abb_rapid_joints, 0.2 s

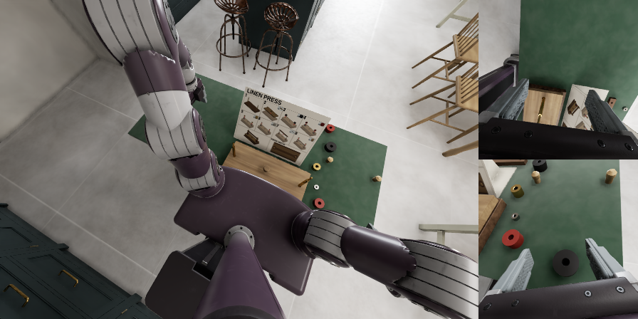R joints 91 44 42 91 66 49 4, 209 -450 100, 70 26 -67, 35 -94 0, 85. L joints 39 9 12 120 0 39 -128, 305 383 310, 0 0 -100, 100 1 0, 92. Torso joints 807. Base. Camera -10 24 856, 32 16 -93, 45 -89 0
T_ROB_R: MoveAbsJ [91.2,44.2,42.4,90.6,66.0,49.3,3.5], vmax, fine, tool0;
T_ROB_R: g_MoveTo 85.1;
T_ROB_L: MoveAbsJ [38.5,8.9,12.5,119.7,0.1,38.6,-127.8], vmax, fine, tool0;
T_ROB_L: g_MoveTo 91.9;
Set_torso [806.5];
Set_base [0.0,0.0,0.0];

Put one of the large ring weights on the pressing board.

T_ROB_R: MoveAbsJ [91.1,44.8,42.4,90.1,66.2,49.3,3.4], vmax, fine, tool0;
Set_base [-0.1,0.0,0.0];
